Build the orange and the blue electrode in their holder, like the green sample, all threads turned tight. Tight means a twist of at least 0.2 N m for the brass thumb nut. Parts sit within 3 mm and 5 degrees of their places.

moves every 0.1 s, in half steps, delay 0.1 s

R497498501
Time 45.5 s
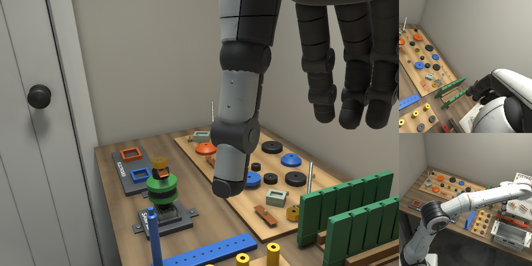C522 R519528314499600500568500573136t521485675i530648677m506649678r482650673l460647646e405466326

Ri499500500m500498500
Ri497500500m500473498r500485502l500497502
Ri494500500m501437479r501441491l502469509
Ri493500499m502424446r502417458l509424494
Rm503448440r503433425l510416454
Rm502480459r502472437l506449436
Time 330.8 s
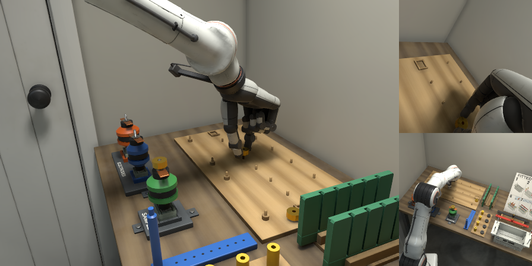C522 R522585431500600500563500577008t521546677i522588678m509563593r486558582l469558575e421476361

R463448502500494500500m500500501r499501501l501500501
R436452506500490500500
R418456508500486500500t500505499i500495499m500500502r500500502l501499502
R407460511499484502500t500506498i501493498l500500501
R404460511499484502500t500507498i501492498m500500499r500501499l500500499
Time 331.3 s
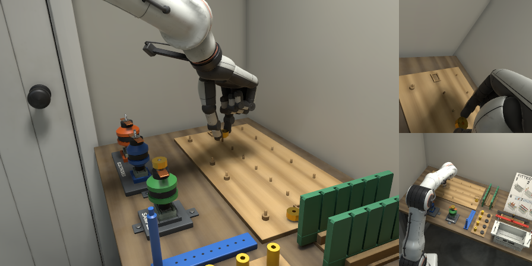C522 R507573433501600501557499582009t521546677i522589678m509563593r486559584l469558576e410469357

R404460511501484503500t500508498i501491497m500501498r500501497l500501498
R402460510501484503500t500509498i501491497m500501497r500501497l500501497
R401460512501484503500t500510497i501490497r500501497
R402460510498482503500m500500498
R408462509498484503500
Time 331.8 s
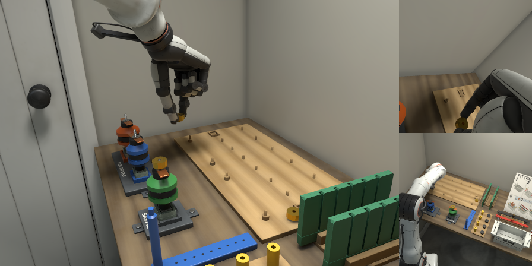C522 R484564436501600501545498589009t521546677i522588678m510564591r486560580l469559573e392462350

R412464510501484503500
R422468509501486503500
R433472507501488503500
R443476506499490504500
R452482504498492503500
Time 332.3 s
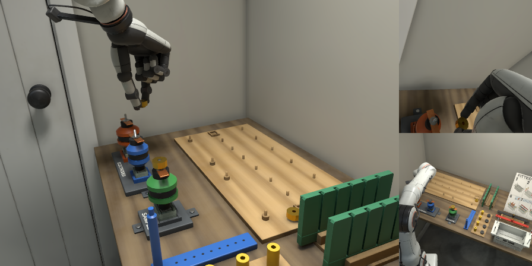C522 R460554438501600501532499595008t520546676i522588678m510564589r486561580l469559573e378460342

R469496504499496502500
R482506502t500509498i501492498
R490506501t500508498i501493498
Rt500504499i501496499m500500501r500500501
Rm500500503r500499502l501499502
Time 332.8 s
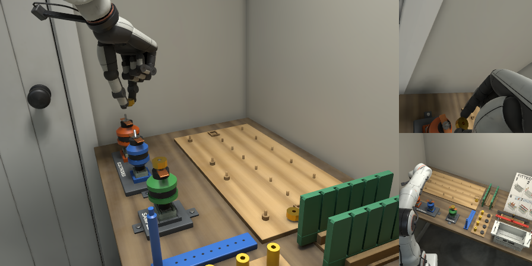C522 R454554439500600500530500595009t520546676i522588678m510564589r486561580l469559573e375460339

Rm500499504r500499503l501499503
hold
hold
R501500498
Rm499500502r500499501l501499501
hold
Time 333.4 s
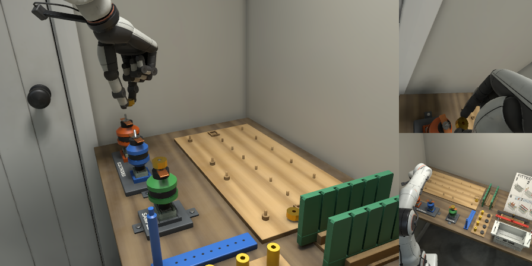C522 R454554439500600500530500595009t520546676i522589678m510562593r486560583l469558575e375460339

hold
R489510502504500501500
R478520505507500500500
R479522503i500494498
R489516502503500499500i500495499
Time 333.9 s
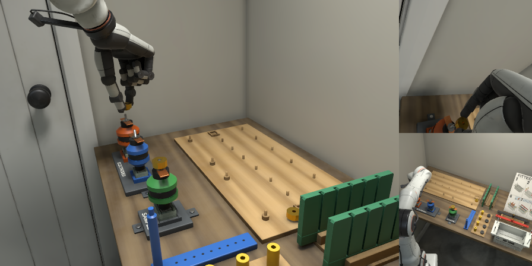C522 R451557440500600503530497595008t520546676i522589678m509562595r486559584l470557576e374460339

R494508501
hold
hold
hold
R500502500
R500504500
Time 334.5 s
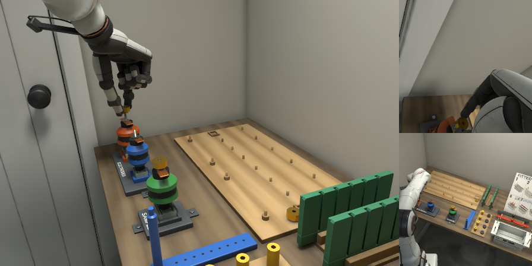C522 R450559440500600504530496595009t520545676i522589678m509562595r486559584l470557576e374460339

R498506499
R499506497
R499506497
R501506498
R500506500
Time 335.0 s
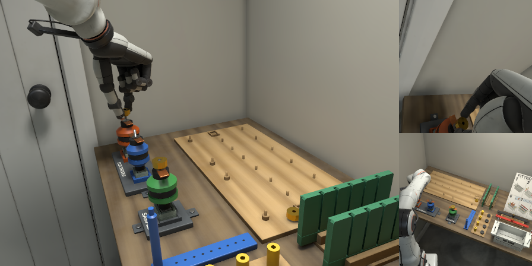C522 R450560440500600504530496595009t520545676i522589678m509562595r486559584l470557576e374460339

R500506500
R499504497
R499504497
R498504499
R500506500
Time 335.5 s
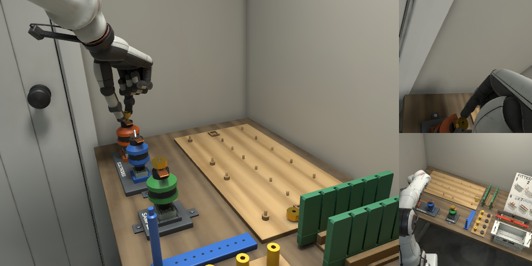C522 R450562440500600504530496595009t520545676i522589678m509562595r486559584l470557576e375460339

R501504498
R501498498t501505499i501494498
Rt501506499i501493498m500500499r499501499l500501500
Rm500501498l500501499
Rr500501498
hold
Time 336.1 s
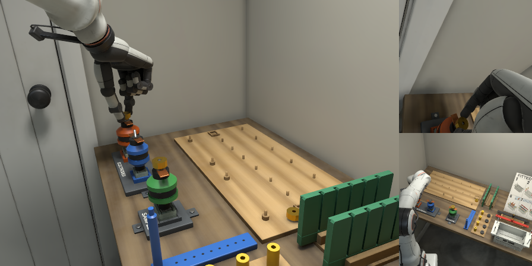C522 R450563441500600504530496595009t520546676i522588678m509563593r486560583l469558575e375460340

hold
Rt501511497i501489497r500500501
Rt501503499i501498499m500500502r500500502l500500502
Rt500495500i500505500m500500504r500499503l500499503
Rt497495500i503504500m500500504r500499503l500499503
Rt490498500i509501500m500500504r500499503l501500503
Rt484505500i514496500m500500503r500500503l501500502
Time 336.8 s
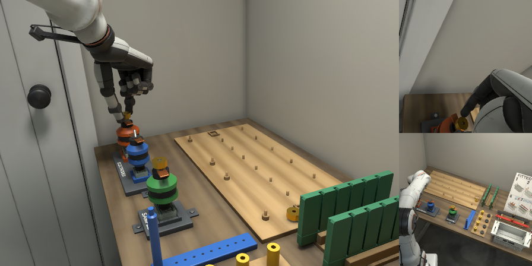C522 R450563441500600504530496595014t520542676i523591678m509563597r486559586l469557578e375460340

Rt484509500i514492500m500500503l501500502
Rt491510500i508491500r500500502
Rt501510500i501491499m500500502l500500502
Rt507511499i495490498r500500502
Rt509510499i494490497
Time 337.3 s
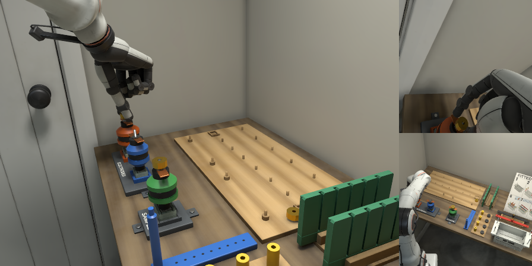C522 R450563441500600504530496595000t503554677i539580677m509563601r486559590l469557581e375460340

Rt509505500i495494498m500500501
Rt510504500
Rt511504499i495495498
Rt512505498i494495497r500500501l501500501
Rt513506498i493495497m500500501
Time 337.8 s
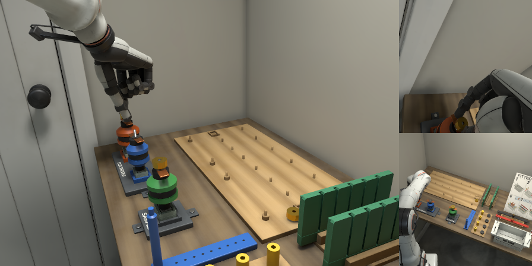C522 R450563441500600504530496595000t507551677i534582678m509563602r486559591l469557582e375460340

Rt514507497i493494496
Rt513509497i493492497
Rt511510496i495491497
R498498499
Rt502498500i498502500
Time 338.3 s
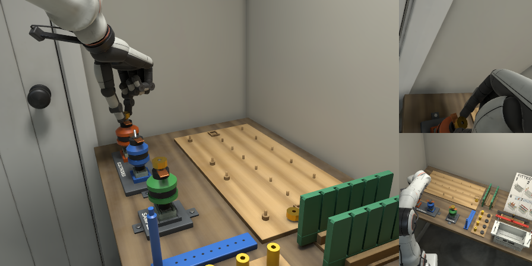C522 R450563441500600504530496595008t521546677i523587678m509563603r486559591l470557583e375460340

Rt500495500i499505500
Rt499496500i500505500
Rt493498500i506503500
Rt486503500i513498500
Rt482508500i516493500
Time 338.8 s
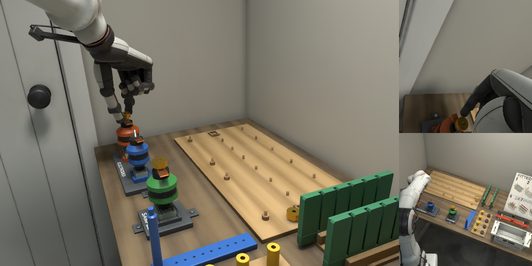C522 R450563441500600504530496595015t517541677i526592678m509563603r486559592l470557583e375460340

Rt487510500i512491500
Rt496510499i504491499
Rt505510499i497490498
Rt509511499i494489497
Rt509506500i495493498
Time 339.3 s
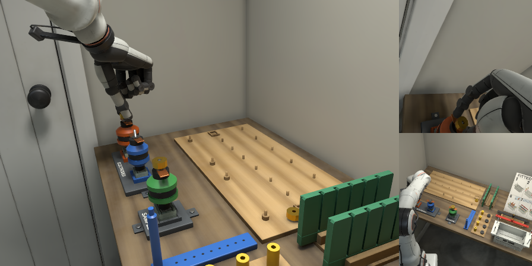C522 R450563441500600504530496595000t504554676i539579677m509563603r486559592l470557583e375460340

Rt509505500i495495498
Rt510505499i495495498
Rt511505498i494495497
Rt512506498i494495497
Rt513507497i493494497
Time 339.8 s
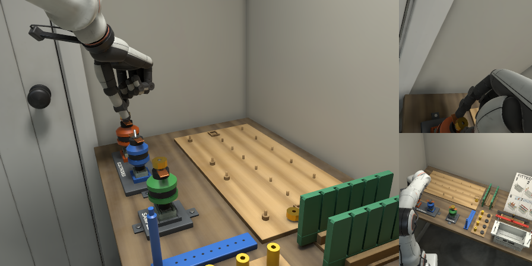C522 R450563441500600504530496595002t509550677i533583678m509563603r486559592l470557583e375460340

Rt513508497i493493497
Rt512510497i494491497
Rt510511497i497491497
Rt504500499i498502500
Rt502497499i499504500
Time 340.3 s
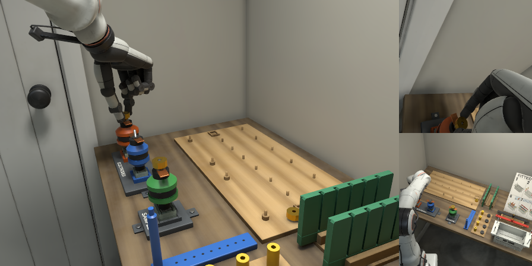C522 R450563441500600504530496595009t521545677i522587678m509563603r486559592l470557583e375460340

Rt501496500i499505500
Rt496497500i502503500
Rt488500500i510500500
Rt483506500i516495500
Rt484510500i516491500
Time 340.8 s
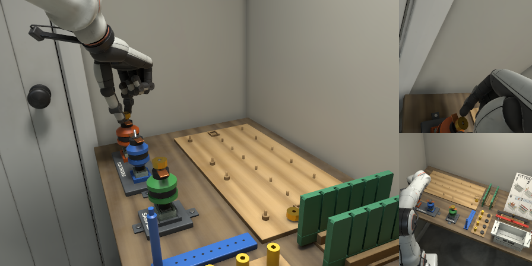C522 R450563441500600504530496595014t513542676i529591678m509563603r486559592l470557583e375460340

Rt492510500i508491500
Rt501510500i499491499
Rt508511499i494489497
Rt509510499i494490497
Rt510505500i496494498
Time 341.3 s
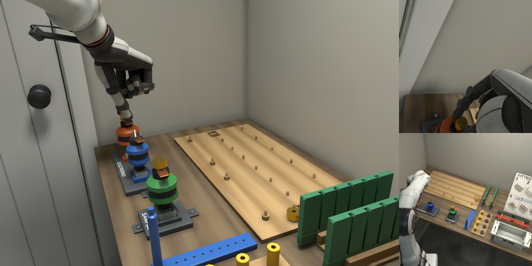C522 R450563441500600504530496595000t504555677i538579677m509563603r486559592l470557583e375460340

Rt510504500i495495498
Rt511504499i494495498
Rt512505498i493495497
Rt513506497i493494496
Rt514507497i493493496
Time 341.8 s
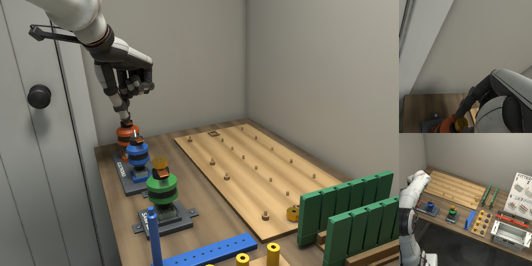C522 R450563441500600504530496595003t509549677i531584678m509563603r486559592l470557583e375460340

Rt514509497i494492497
Rt511511497
Ri498491498
Rt501498499i498503500
Rt500495500i499506500
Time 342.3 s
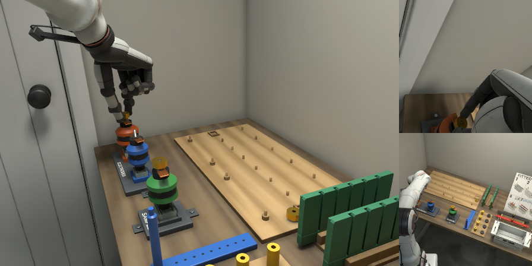C522 R450563441500600504530496595008t523546677i522588678m509563603r486559592l470557583e375460340

R499500497t498495500i501505500
Rt491498500i507502500
Rt484504500i514496500
Rt482509500i516492500
Rt488510500i511491500
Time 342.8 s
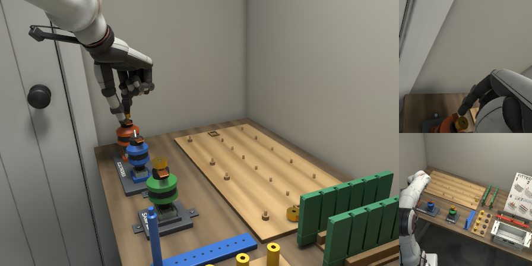C522 R450563440500600504530496595011t509544677i534590678m509563603r486559592l470557583e375460340

Rt498510499i502491499
Rt506511499i496490498
Rt510511499i494489497
Rt509505500i495494498
Rt510505500
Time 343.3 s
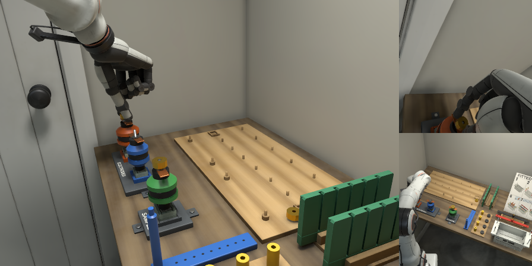C522 R450563440500600504530496595000t504554677i538579678m509563603r486559592l470557583e375460340

Rt511504499i495495498
Rt511505498i494495497
Rt512506498i493494497
Rt513507497i493493496
Rt513508497i493492497
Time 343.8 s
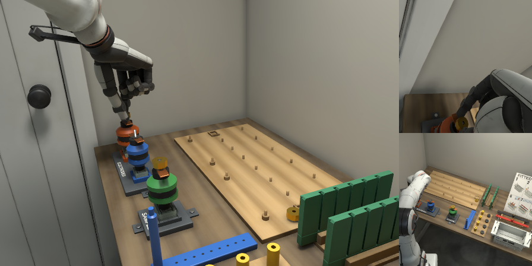C522 R450563440500600504530496595004t511549677i530585678m509563603r486559592l470557583e375460340

Rt512510497i495491497
hold
Rt504499500i498502500
Rt502496499i498505500
Rt501496499
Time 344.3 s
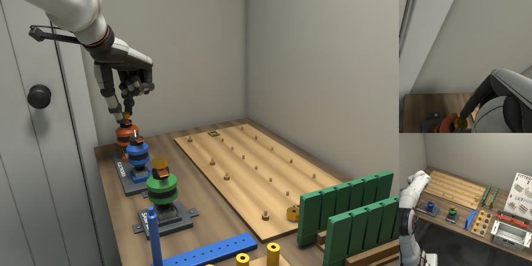C522 R450563440500600504530496595010t522544677i522589678m509563603r486559592l470557583e375460340

Rt494497500i504503500
Rt487501500i512499500
Rt482507500i517494500
Rt485510500i514491500
Rt494510500i506491499
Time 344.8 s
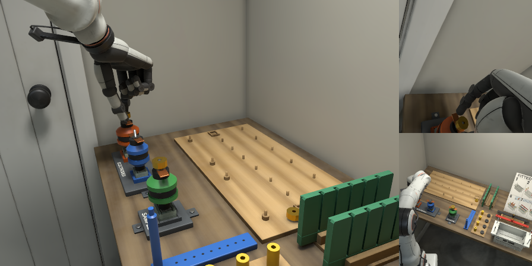C522 R450563440500600504530496595009t506545677i537588678m509563603r486559592l470557583e375460340

Rt503510499i498490498
Rt509511499i494489497
Rt510506500i495493498
Ri495494498
Rt510504499i495495498
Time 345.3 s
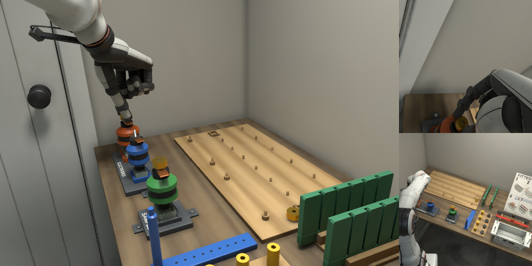C522 R450563440500600504530496595000t505554677i537580678m509563603r486559592l470557583e375460340

Rt510505498i494495497
Rt512505498i493495497
Rt513506498i493494497
Rt513508497i493493497
Rt513510497i494492497
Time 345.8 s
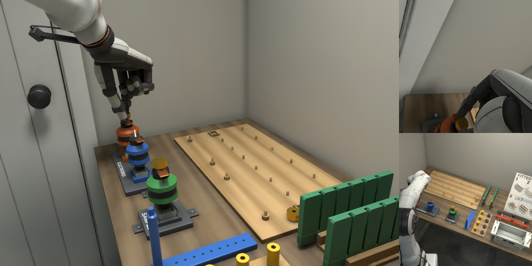C522 R450563440500600504530496595006t513547677i529586678m509563603r486559592l470557583e375460340

hold
Rt504499500i497501500
Rt501497499i498504500
Rt501495499i499505500
Rt497496500i502504500
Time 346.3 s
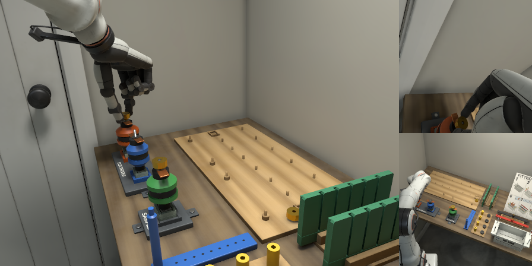C522 R450563440500600504530496595011t522544677i522590678m509563603r486559592l470557583e375460340

Rt490499500i509501500
Rt483505500i515495500
Rt483510500i516491500
Rt490510500i509491500
Rt500510500i501491499
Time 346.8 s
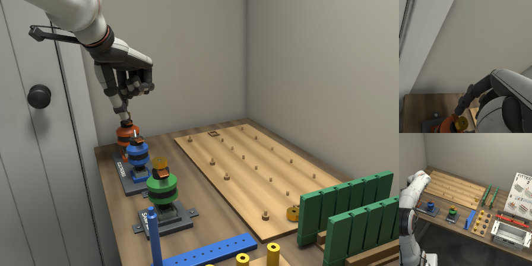C522 R450563440500600504530496595005t503548677i540586678m509563603r486559592l470557583e375460340

Rt507511499i495490497
Rt509510499i494489497
Rt509505500i495494498
Rt509504500
R500500500t511505499i495495498
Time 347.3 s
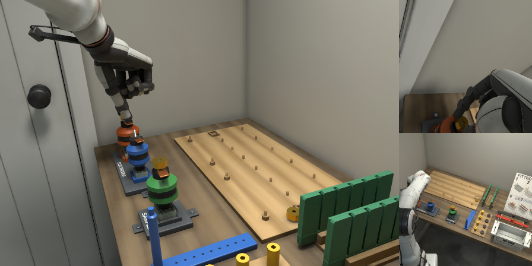C522 R450563440500600504530496595000t505553677i537580678m509563603r486559592l470557583e375460340

Rt512505498i494495497
Rt513506497i493495496
Rt513507497i492494497
Rt512509497i493492497
Rt511510497i495491497
